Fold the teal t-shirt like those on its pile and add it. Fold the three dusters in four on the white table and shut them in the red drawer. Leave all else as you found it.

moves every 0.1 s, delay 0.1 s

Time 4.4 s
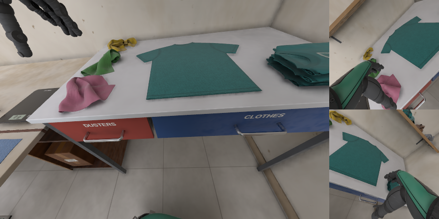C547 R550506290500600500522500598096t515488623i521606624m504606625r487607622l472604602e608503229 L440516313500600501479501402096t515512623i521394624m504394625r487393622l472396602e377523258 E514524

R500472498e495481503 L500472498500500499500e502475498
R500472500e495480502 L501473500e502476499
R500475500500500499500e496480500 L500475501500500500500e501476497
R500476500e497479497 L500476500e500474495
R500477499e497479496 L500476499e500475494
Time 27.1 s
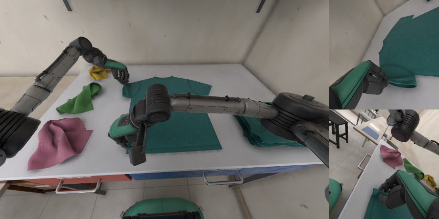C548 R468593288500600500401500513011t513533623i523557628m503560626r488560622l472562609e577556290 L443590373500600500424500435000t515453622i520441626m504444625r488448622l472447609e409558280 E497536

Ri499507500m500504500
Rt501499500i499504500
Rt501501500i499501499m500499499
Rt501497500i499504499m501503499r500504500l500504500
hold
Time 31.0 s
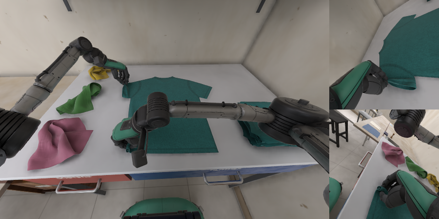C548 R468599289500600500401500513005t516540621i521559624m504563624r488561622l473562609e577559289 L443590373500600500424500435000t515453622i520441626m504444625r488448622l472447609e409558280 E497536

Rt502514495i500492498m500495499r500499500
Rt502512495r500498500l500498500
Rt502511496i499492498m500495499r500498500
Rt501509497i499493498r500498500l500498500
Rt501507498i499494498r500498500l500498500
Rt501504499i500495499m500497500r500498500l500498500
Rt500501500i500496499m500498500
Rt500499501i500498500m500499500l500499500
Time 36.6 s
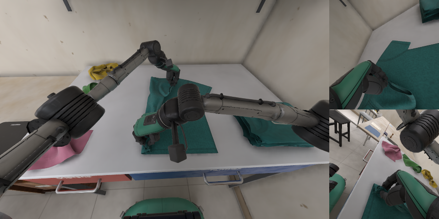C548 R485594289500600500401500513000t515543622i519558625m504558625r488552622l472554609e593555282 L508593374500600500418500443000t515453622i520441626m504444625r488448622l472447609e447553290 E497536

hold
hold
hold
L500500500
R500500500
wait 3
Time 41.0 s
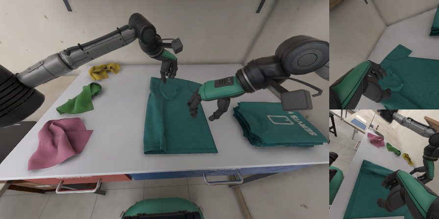C548 R529572302500600500406500533035t514522624i521572626m504572625r488573622l472575609e622540251 L502571356501600500439501420036t515479624i521427625m504428625r488427622l472425609e420539288 E497536

hold
R509498515500502500500 L497497484500503500500
R519496531500504500500 L494495469500506500500
R525495539500504500500 L492495461500507500500
R524496538500504500500 L493496461500508501500
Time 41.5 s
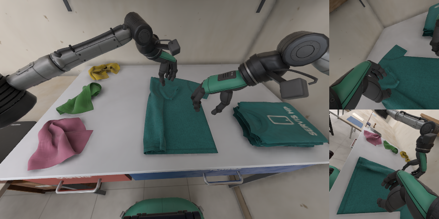C548 R534571310500600500407500536035t515522624i521572626m504572625r488573622l472575609e621540251 L500570348501600500435501424036t515479624i521427625m504428625r488427622l472425609e416540287 E497536

R523497537500504500500 L495497462500508501500e479499490
R522497536500504500500e495499510 L496498463499508500500m500499500e481498490
R521497535500504499500 L497499465499507500500
R519497534501505499500 L498498467499507500500
R517500532501505499500 L500499468499508500500
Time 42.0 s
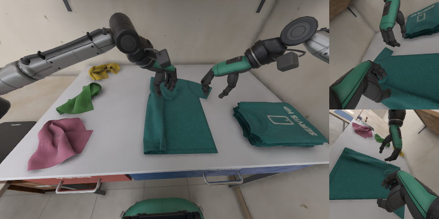C548 R545569328500600499409500542035t515522624i521572626m504572625r488573622l472575609e619540256 L498569330500600501426501432037t515479624i521427625m504427626r488427622l472425609e406540281 E497536

R516499531501504500500 L500499470499508500500t500501500i500499500r500499500l500499500
R514499529500504500500 L500499472500508500500
R511499527500504500500 L501500474500507500500
R509500526501504500500 L502500475500507500500
R508501525 L504502476499507500500
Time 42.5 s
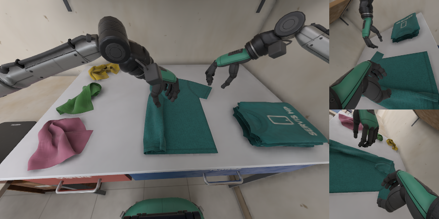C548 R552569343500600499413500549035t515522624i521572626m504572625r488573622l472575609e615542263 L499569316500600501418501443038t514479624i521427625m504427626r488426622l472424609e401541278 E497536

R508503524501502500500 L507503477499507500500
R507505524500502500500 L511505479499507500500
R507507524500502499500e490499513 L515507479500507500500e506500505
R507509523500502499500 L518509480500507500500
R506510522 L521511480500507500500
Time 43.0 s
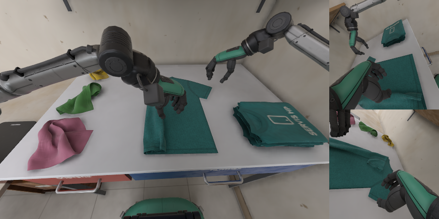C548 R556572355500600499414500552035t515522624i521572626m504572625r488573622l472575609e610542270 L504571305500600500412500453038t514480624i521427625m504427626r488426622l472424609e401542278 E497536

R506512521501502500500 L523512481500507500500
R505514520501502500500 L526514482500507500500
R505515519500502500500 L528514483500507500500
R504515518500502500500 L531516484500507500500
R504517518501502500500 L532517485500507500500
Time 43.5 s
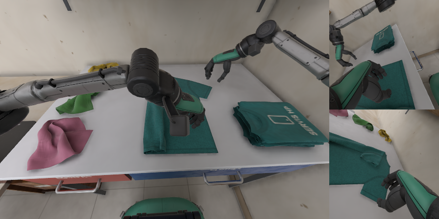C548 R559578365500600499416500554035t515522624i521572626m504572625r488573622l472575609e605544275 L516578296500600500407500464038t514480624i521426625m504427626r488426622l472424609e410544283 E497536

R503518517501502500500 L534518487500507499500
R502519515500502500500 L536518488500507499500
R501520514500502500500 L538520490500507500500e534506509
R501519512501502500500 L536519491500506500500
R500512508 L524512494
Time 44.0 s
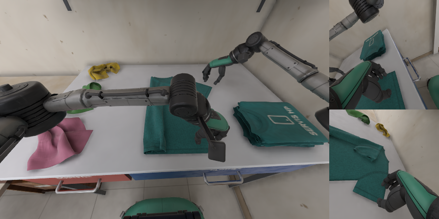C548 R560588373500600499418500557035t515522624i521572626m504572625r488573622l472575609e599547280 L534588290499600500403499476038t514480624i521426625m504427626r488426622l472424609e426549289 E497536

hold
L500500500501500499500
hold
hold
R502506500 L500505501500501500500
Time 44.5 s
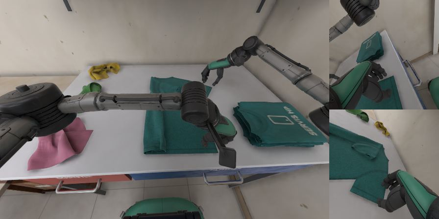C548 R560590375500600500418500558035t515522624i521572626m504572625r488573622l472575609e597548281 L539590289500600500402500478038t514480624i521426625m504427626r488426622l472424609e431550290 E497536

R503512501 L500511501500502500500
R503514502 L499514502500503500500
R502512502 L499513502500503500500
R501510501 L499510502
R502509501 L499509501500502500500
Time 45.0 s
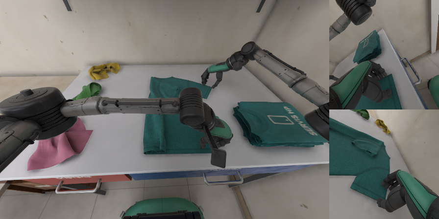C548 R561596375500600500418500558035t515522624i521572626m504572625r488573622l472575609e597550281 L538595290500600500402500482038t514480624i521426625m504427626r488426622l472424609e431553289 E497536

R502507501 L500507500500503500500
R501506500 L500506500500503500500
R500504500 L500504500500502500500
R500502500 L499503501500502500500
R500501500
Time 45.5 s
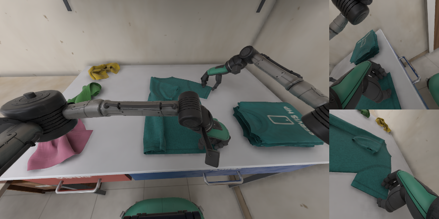C548 R562599376500600500418499558035t515522624i521572626m504572625r488573622l472575609e596551282 L538598290500600500401500485038t515480624i521427625m504427625r488426622l472424609e430554288 E497536

hold
hold
Rt500501500i500498500m500499500r500498500l500498500 Lt500498500i500501500m500501500r500504500l500504500
Rm500498500 Lt501494499i499503499m500502499r500506500l500506500
Lt501489498i499505499m500503499
L500501500i500505499
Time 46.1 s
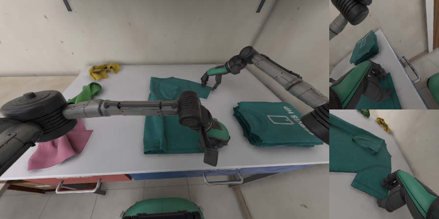C548 R562599376500600500418499558034t515522624i521571626m504571625r488572622l472574609e596551282 L538599290500600500401500487036t515478624i521427625m504428625r488429622l472428609e430554289 E497536

Rt501502500i500498500r500496500l500496500 Lt501488498i500506500m500503500r500502500
Rt501506499i500496499m500499500r500494500l500494500 Li500505500m500504500r500502500l501502500
Rt501511498i500494498m500497499r500494500 Lt500495499r500503500l501503500
Rt501510498i500494499l500496500 Lt499500500m500503500r500504500l500504500
Rt501509498i500494499m500497499r500498500 Lt499503501r500502500
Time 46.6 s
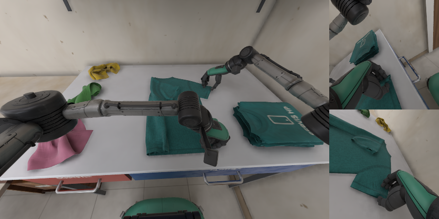C548 R562599376500600500418499558025t516528623i521567625m504569625r488566622l472568609e596551282 L538599290500600500401500487015t516464622i521435624m504433624r488434622l473432609e430554288 E497536

Rm500497500r500498500l500498500 Lt499506502i500498501m500500501r500499500l500499500
Rt500505499i499496499m500497500r500498500l500498500 Lt499507502r500497500l500497500
Rm500497500r500497500l500497500 Lt500507502m500499501r500497500
Rt500504500i500497500m500497500 Lt500501500r500502500l500503500
Rt500502500r500497500l500497500 Lt501495499i500502499m500501500r500505500l500505500
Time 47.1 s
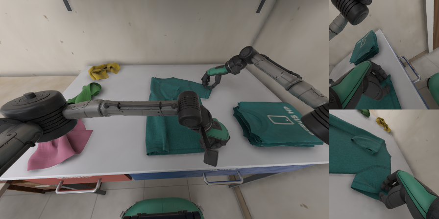C548 R562599376500600500418500558009t516538621i520560623m504565624r488562622l472564609e596551282 L538599290500600500401500486021t515470624i521434625m504434625r488433622l472431609e430554288 E497536

Rt500504499i500497500m500497500 Lt501490498i500505499m500502500
Rt500502500m500497500r500497500l500497500 Lt501486496i500507498m500503499
Rt500502500i500497500 Lt502481493i500510497m500505498
Rm500498500r500497500l501498500 Lm500505499r500502500l500502500
Rt500503499i500497499m500498499l501498500 Lt502488495i500508498m500504499
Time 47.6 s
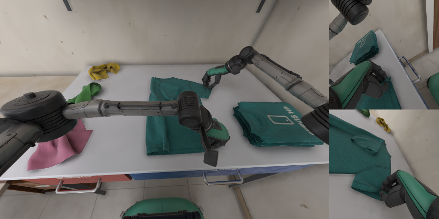C548 R562599376500600500418499558002t516541621i521557624m504561624r488558622l472560609e596551282 L538599290500600500401500486003t516457620i521441623m504437624r488438622l472436609e430554288 E497536

Ri500497499m500498499r500498500l500497500 Lm500503499r500502500l500502500
Rt500505498i500496499m500497499r500498500 Lt502487494i499510497m501504499r500502500l500502500
Rt500506498 Lr500502500
Rt501513495i499492497m500496499 Lt502484493i499512496m500505499r500502500l500502500
hold
Rt502517493i499489496m500496499r500499500l500499500 Lt502483492i500513495m500505498r500501500
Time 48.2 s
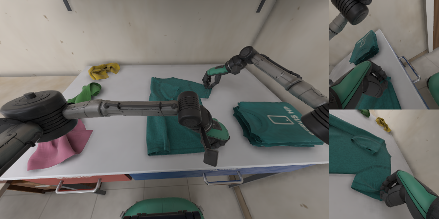C548 R562599376500600500418499558000t516543621i521556624m504556623r488555622l472557609e596551282 L538599290500600500401500486000t516455620i521441624m504441624r488442622l472440609e430554288 E497536

Ri500488496 Lt503482492i500514495m501506498r500502500l500502500
Rt503519491i500486495m500496499r500498500l500498500
Rt503520490i499485494m500496499 Lt502482491i499515495m500506498
Ri499484494m500495499r500498500l500498500 Lt502481491m500507498r500501500l501501500
Rt503520490 Li498516494r500501500
Rt503521490r500498500l501498500 Lm500507497l500501500
Ri498484494m501495498 Lt502480490i499517494m500507497r500502500l500502500
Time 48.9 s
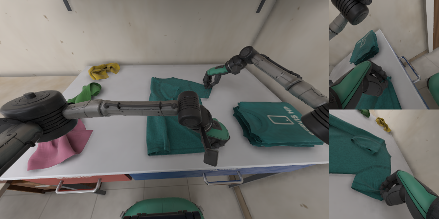C548 R562599376500600500418499558000t516545621i523555625m504553624r488552622l472554610e596551282 L538599290500600500401500486000t516455621i521440625m504442625r488445622l473443609e430554288 E497536

Ri497484493r500498500
Rt502521489i497483493m500494497l500499500
Rt502522489l500499500 Lt502479490m501507497
hold
Rr500499500l500499500 Li498517493m501508497r500501500
Rm501494498 Lt502479489l500501500
hold
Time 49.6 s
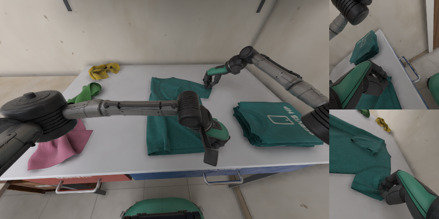C548 R562599376500600500418499558000t517546622i525554625m504553624r488549622l473551610e596551282 L538599290500600500401500486000t517455622i522441626m505442625r488447622l473445609e430554288 E497536

R499498500 L500500500i498518493
R496493500t502522489m501494497l500499500 L499498500
R493488499i495483493 L498495499
R492485499 L498493499t502478489
R493485499m500493497r500499500e501491501 L498492499
R493485499t501523488 L498493500
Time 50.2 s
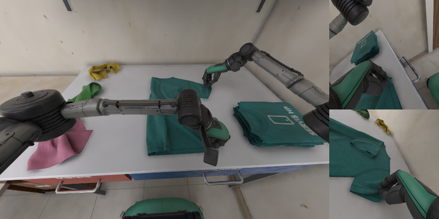C548 R560595375500600500418500558000t517546622i526554626m505552624r488549622l472550610e596550282 L537597290500600500401500486000t517455622i522441626m505442625r488447622l472446609e430554288 E497536

R494487499 L499494500r500501500
R496493499l500499500 Lm500509496
hold
L500499500
hold
hold
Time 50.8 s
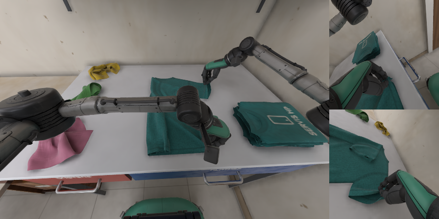C548 R557591375500600500418500558000t518546622i526554626m504552624r488548622l472549610e596548282 L537595290500600500401500486000t517455622i522441626m504443625r488448622l472446609e429553289 E497536

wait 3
R494492499 L499498499
R488485499500499500500 L499496499
R484481499 L498494500
R483482498 L497495500
R483483498500499500500 L497495500
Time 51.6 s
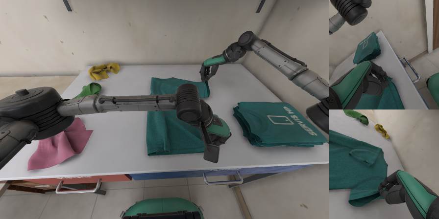C548 R553586375500600500418499557000t518546622i526554626m504552624r488548622l472549610e595546283 L536593290500600500401500486000t517455622i522441626m504443625r488448622l472446609e429552289 E497536

R482483499500498500500 L497496499
R481484499 L497496499
R480486498 L497496500
R480486498500499500500 L496496500
R480485498500498500500 L496496499
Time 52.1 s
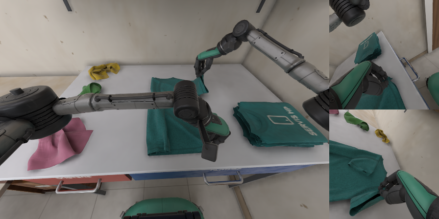C548 R543578374500600500417500555000t518546622i526554626m504552624r488548622l472549610e593544285 L535591290500600500401500486000t517455622i522441626m504443625r488448622l472446609e428551289 E497536

R478485498 L495496499
R477486498500499500500 L495496500
R476487498500499500500e490491506 L495497500
R476488498 L495498499
R475491498500499500500 L494498499
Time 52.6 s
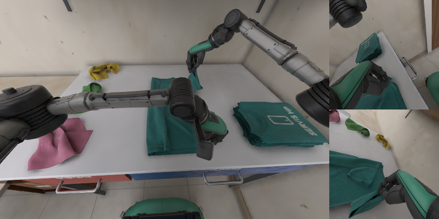C548 R532571374500600500415500553000t518546622i526554626m504552624r488548622l472549610e588541288 L533590290500600500401500486000t517455622i522441626m504443625r488448622l472446609e426551288 E497536

R475495497500498500500 L494499499
R476499497 L494499500
R476502498500499500500 L494500500
R475506498500499500500 L494501500
R475509498500499500500 L494501499
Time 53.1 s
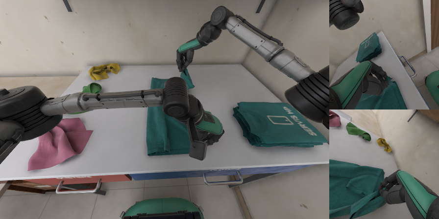C548 R520570373500600500414500551000t518546622i526554626m504552624r488548622l472549610e582539291 L530590290500600500401500486000t517455622i522441626m504443625r488448622l472446609e423551287 E497536

R475512498500498500500 L494501499
R477514498 L494501499
R478514498 L495502500
R479513498501499501500e492504503 L495502500
R481513499e492502503 L496502499
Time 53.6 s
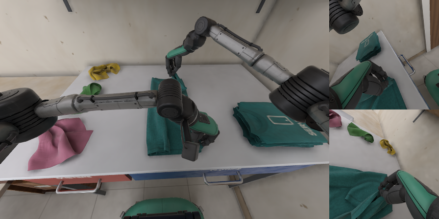C548 R508577372500600500413500550000t518546622i526554626m504552624r488548622l472549610e576542293 L527591290500600500401500486000t517455622i522441626m504443625r488448622l472446609e420551286 E497536

R483513499 L495502499
R484512499500500500500 L496502499
R484513498 L496503500
R484514498 L496503500
R486514499 L496503500
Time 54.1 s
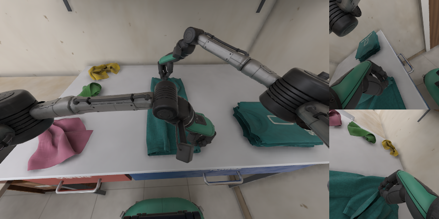C548 R500583371500600500413500549000t518547622i526554626m504552624r488548622l472549610e572544294 L525592290500600500401500486000t517455622i522441626m504443625r488448622l472446609e418552285 E497536

R487514499 L496503499
R488515499 L497504499e496498499
R489516499 L497504500
R490515499 L497503500
R494509499 L498502500
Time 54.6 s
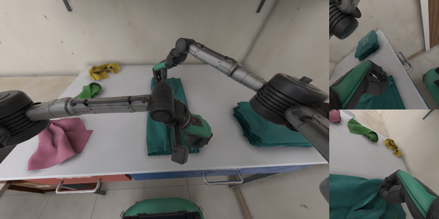C548 R493591371500600500413500549000t518546622i526554626m504552624r488548622l472549610e567547295 L523594290500600500401500486000t517455622i522441626m504443625r488448622l472446609e416552285 E497536

hold
R500500500
hold
hold
hold
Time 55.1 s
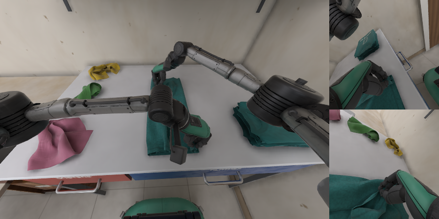C548 R492593371500600500413500549000t518546622i526554626m504552624r488548622l472549610e566548295 L522594290500600500401500486000t517455622i522441626m504443625r488448622l472446609e415552284 E497536

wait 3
Rt500515493i494487494m501496498r500502500l500502500 L500500499t501485493i498515495m500506497r500499500l500499500
R499500500t498502499i495495497m500501500r500506500l500505500 Lt499498499i498508498m500503499r500496500l500497500
Rt498492502i495502499m500505501r500510500l500508500 Lt498507502i499503499m500501500r500495500l500495500
Rt498489503i497502500m500505501r500507500l500506500 L499500500t498509502i499502499m500500501
Rt499489503i498501500m500504501l500505500 Lt499508502i500502499
Rt500492501i499503500m500503500r500503500l500505500 Lt499508502i500498500m500497500r500496500l500497500
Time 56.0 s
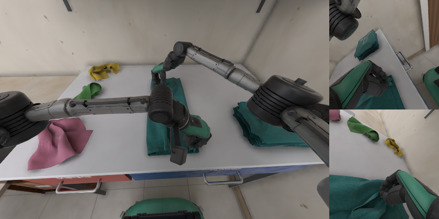C548 R492593371500600500413500549001t515540624i521556625m504556625r488557622l472556609e566548295 L522594290500600500401500486003t515461623i521443625m504443625r488444622l472441609e415552284 E497536

Rt500497500i500503500m500503500 Lt500504500l500497500
R499500499i500502500m500501500 L499500500t500502500i500497500m500497499l500497500
R498500499t500498500i500503500m500503500r500504500l500504500 L497500500t501502500i500496500m500496500r500496500l500496500
R497500500t500498500r500503500 L496500499m500497500r500497500
R497500500t500496500i500505500m500505500r500505500l500505500 L496500499t500504500i500495500m500495500r500495500l500495500
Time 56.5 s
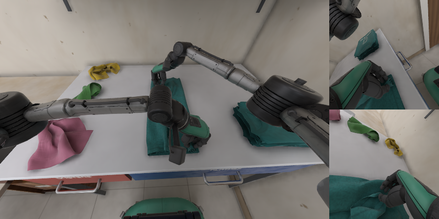C548 R492593371500600500413500549011t515534624i521559625m504560625r488560622l472562609e566548295 L522594290500600500401500486013t515467624i521440625m504440625r488439622l472437609e414552284 E497536

R496500500t500498500i500502500m500502500r500502500l500502500 L496501500t500502500i500498500m500498500r500498500l500498500
R495500499500501500500t500496500i500504500m500504500r500504500l500504500 L495501500t500504500i500496500m500496500r500496500l500496500
R494500499500502500500t500498500i500502500m500502500r500502500l500502500 L493501499i500498500m500498500r500498500l500498500
R492499498500502500500t500496500i500504500m500504500r500503500l500504500 L489500499t500505500i500496500m500496500r500496500l500496500
R490499498500502500500t500498500i500502500m500502500l500502500 L487500499t500502500i500498500m500498500r500498500l500498500
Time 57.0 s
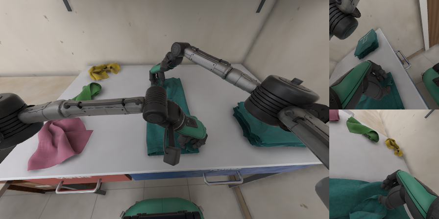C548 R490593371500600500413500550021t515529625i521565625m504565625r488566622l472568609e564548295 L519595289500600500401500486023t515472625i521434625m504434625r488433622l472431609e412552283 E497536

R489499498500503500500t500496500i500503500m500503500r500503500l500503500 L485500499t500504500i500496500m500496500r500496500l500496500
R490499498500503500500t500498500 L484500499t500502500i500498500m500498500r500498500l500498500
R491499498500503500500t500497500i500503500m500503500r500503500l500503500 L484500499t500504500i500496500m500496500r500496500l500496500
R492499498500502500500 L484500499
R494497498500503500500t501497500i500502500m500502500r500502500l500502500 L485499499
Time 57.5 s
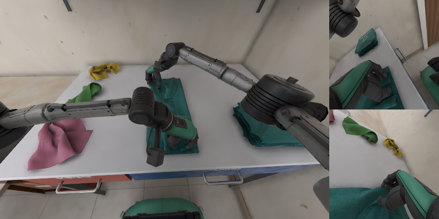C548 R485593370500600500416500554028t514525624i521569625m504569625r488569622l472571609e562548296 L512595289500600500401500486032t515476625i521430625m504430625r488429622l472427609e405552279 E497536

R497494498500504500500i500502500m500502500r500502500l500502500 L486497500
R498491498500505500500 L487495499
R498488498500505500500t500498500i500502500m500502500r500502500l500502500 L487494499
R498487498500505500500m500501500 L486493500
R500487498500505500500m500501500e504490501 L486491500t500501500i500499500m500499500r500499500l500499500
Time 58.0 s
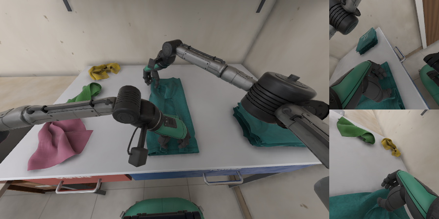C548 R483590369500600500420500560034t515522624i521572625m504572625r488572622l472574610e562546296 L505594289500600500401500486036t515478625i521428625m504428625r488427622l472425609e398551275 E497536

R504488498500505500500t500499500i500501500m500501500 L484490501500495500500
R509487497500506500500t500498500i500501500r500501500l500501500 L482489503500489500500t500502500i500498500m500499500r500499500l500499500
R516488495500506500500i500501500m500501500 L480487506500485500500i500499500m500499500e483488485
R523488495500505500500i500502500m500502500r500502500l500502500 L479484510500485500500t500502500i500499500m500499500r500499500l500499500
R531488495500505500500i500501500 L477483514500486500500m500499500
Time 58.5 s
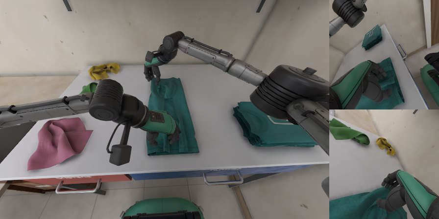C548 R486584368500600500426500567038t515520624i521573625m504573625r488574622l472576610e567542295 L496588290500600500403500474039t515480625i521426625m504426625r488426622l472424609e391548269 E497536

R536488495500505500500t500499500i500502500l500502500 L477483517499486500500t500502500i500499500m500498500r500498500l500498500
R540488495500505500500i500501500 L476482520499485500500i500499500m500499500
R541489495499505500500t500498500i500501500m500501500r500501500 L475482521500485501500i500498500m500499500l500498500
R542490495499506500500i500501500l500501500e532495487 L475483522500485501500m500499500r500499500
R542490496500506500500t500498500m500502500r500502500l500502500e530494486 L476485523500486501500t500501500i500498500m500498500r500499500l500498500
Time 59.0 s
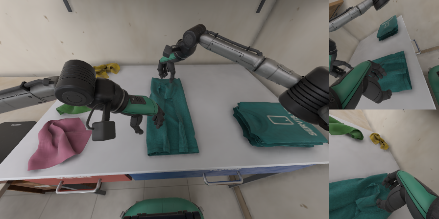C548 R504578365500600500432500573041t515519624i521575625m504575625r488575622l472578610e582541291 L484580299501600500413500451042t515482625i521425625m504425625r488424622l472422609e384543261 E497536

R540491497500505500500i500501500e527495486 L478487524500486500500r500499500
R537491499499505500500 L478489525500486500500
R533493500499505500500 L480493525500486500500
R531493501500505500500 L480493527500487500500
R529495501500504499500 L482494530500487501500
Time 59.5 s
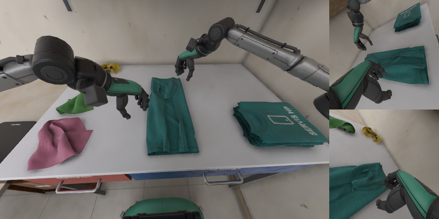C548 R523574364500600500440500580044t515517624i521576625m504577625r488577622l472580610e595539284 L473574311501600500428500431045t514483625i521423625m504423625r488423622l472420609e381540257 E497536

R529496501500504499500 L482495532500487501500
R529496502500504500500 L483496534501488500500e504496506
R527497501500504500500 L484497533501489500500e504496506
R517498501 L490498522501492500500
R507499500 L496499509
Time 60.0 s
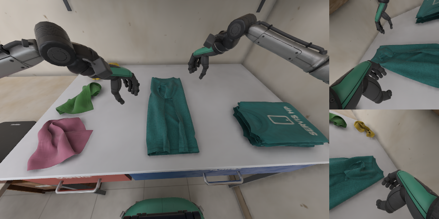C548 R537572365500600500446500584044t515517624i521576625m504577625r488577622l472580610e602539279 L464571327500600500444500417045t514483625i521423625m504423625r488423622l472420609e382539259 E497536

hold
hold
hold
hold
R499500500 L500501499
R499507500e498518503 L500507500499500500500e502519504
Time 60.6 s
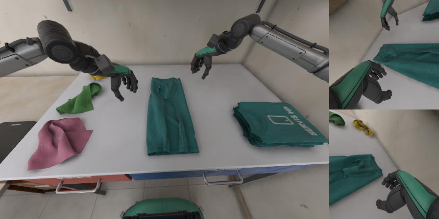C548 R539572365500600500446500584044t515517624i521576625m504577625r488577622l472580610e602539278 L463571329500600500447500415045t514483625i521423625m504423625r488423622l472420609e382539260 E497536

R499517501499500500500e495541507 L500517501e504541508
R500529501e494558509 L500526501e505557511
R500529502e494559509 L500527502e505558510
R500523500e494555509 L500523501e506554511
R501512498e493548510 L500514498e507548512
